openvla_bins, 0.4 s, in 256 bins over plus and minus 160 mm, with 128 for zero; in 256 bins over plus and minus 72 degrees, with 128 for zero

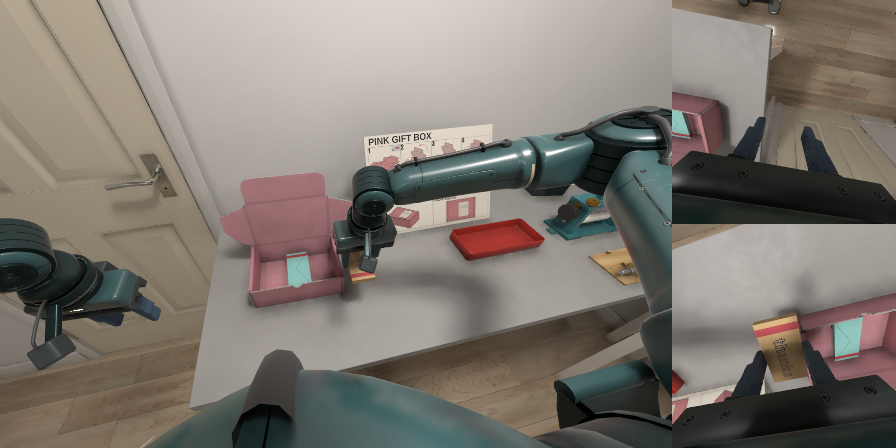R 49 78 539, -3 62 79, -98 13 -14, 49. L -347 158 421, -2 60 80, -99 11 -11, 50. Base. Head -11 43. Camera 556, 0 -73 -68

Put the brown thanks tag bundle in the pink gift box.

128 128 128 128 128 128 105 128 128 128 128 128 128 116 126 136 128 128 128
